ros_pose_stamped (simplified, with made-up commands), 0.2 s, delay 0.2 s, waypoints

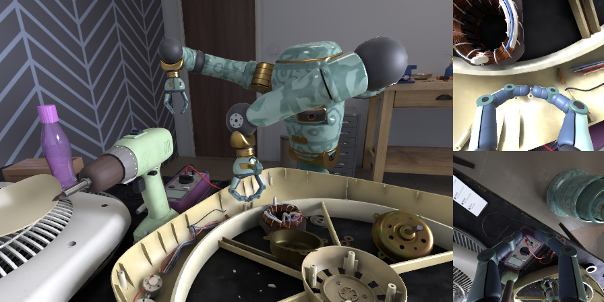R 399 -214 197, 0 0 -100, -94 33 1, 14, tips 0 -12 96, 0 12 97. L 443 138 47, 7 16 -98, 91 -41 0, 2, tips 0 9 84, 0 -4 85. Camera 787 506 323, -59 -75 -31, -77 63 -5
right_pose: {position: {x: 0.3990, y: -0.2145, z: 0.1970}, orientation: {x: 0.577, y: -0.817, z: -0.003, w: 0.001}}
right_gripper: {position: 0.0136}
right_thumb: {thumb_x: 0.0000, thumb_y: -0.0125, thumb_z: 0.0963}
right_index: {index_x: 0.0000, index_y: 0.0120, index_z: 0.0967}
left_pose: {position: {x: 0.4430, y: 0.1379, z: 0.0467}, orientation: {x: -0.836, y: -0.542, z: -0.076, w: 0.048}}
left_gripper: {position: 0.0016}
left_thumb: {thumb_x: 0.0000, thumb_y: 0.0086, thumb_z: 0.0842}
left_index: {index_x: 0.0000, index_y: -0.0038, index_z: 0.0845}

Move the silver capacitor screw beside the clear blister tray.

right_pose: {position: {x: 0.3991, y: -0.2145, z: 0.1970}, orientation: {x: 0.577, y: -0.817, z: -0.003, w: 0.001}}
right_gripper: {position: 0.0139}
right_thumb: {thumb_x: 0.0000, thumb_y: -0.0122, thumb_z: 0.0963}
right_index: {index_x: 0.0000, index_y: 0.0116, index_z: 0.0967}
left_pose: {position: {x: 0.4434, y: 0.1385, z: 0.0555}, orientation: {x: -0.876, y: -0.475, z: -0.074, w: 0.041}}
left_gripper: {position: 0.0000}
left_thumb: {thumb_x: 0.0000, thumb_y: 0.0067, thumb_z: 0.0826}
left_index: {index_x: 0.0000, index_y: -0.0003, index_z: 0.0818}
